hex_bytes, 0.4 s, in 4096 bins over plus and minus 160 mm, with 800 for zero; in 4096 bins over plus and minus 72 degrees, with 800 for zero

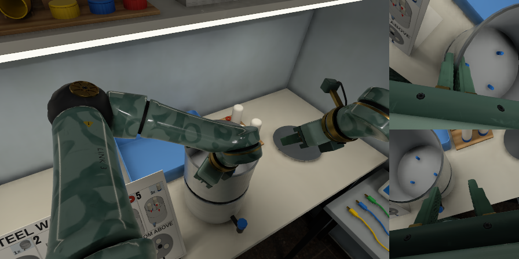R 263 401 396, -22 82 53, 92 -1 39, 44. L 34 519 365, -33 90 28, 51 -8 86, 5. Base. Camera 784, 2 69 72, 100 -3 0

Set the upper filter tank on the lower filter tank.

8008008008008008009A07E27E185F8027E67FEFFF800800800
